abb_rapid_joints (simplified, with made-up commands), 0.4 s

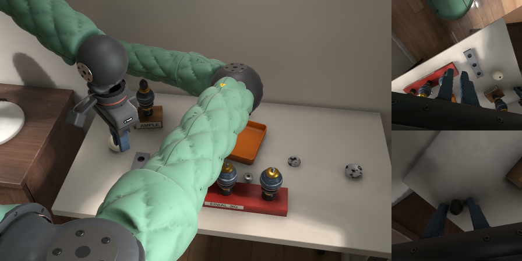R joints 79 11 -97 80 -100 79 -85, 802 142 15, 0 0 -100, -41 -91 0, 39. L joints 110 16 -100 131 102 -75 -104, 439 -102 282, 0 0 -100, 58 81 0, 14. Torso joints 712. Base. Camera -78 -430 913, 67 21 -71, 28 -96 -2
T_ROB_R: MoveAbsJ [79.0,10.8,-97.4,80.2,-99.8,79.0,-84.7], v10, fine, tool0;
T_ROB_R: g_MoveTo 39.0;
T_ROB_L: MoveAbsJ [110.3,16.4,-99.6,131.4,101.8,-74.9,-103.7], v10, fine, tool0;
T_ROB_L: g_MoveTo 13.7;
Set_torso [711.6];
Set_base [0.0,0.0,0.0];

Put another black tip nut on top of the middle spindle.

T_ROB_R: MoveAbsJ [79.0,10.8,-97.4,80.1,-99.7,79.0,-85.3], v10, fine, tool0;
T_ROB_R: g_MoveTo 14.0;
T_ROB_L: MoveAbsJ [110.3,16.4,-99.6,131.3,101.8,-75.0,-103.8], v10, fine, tool0;
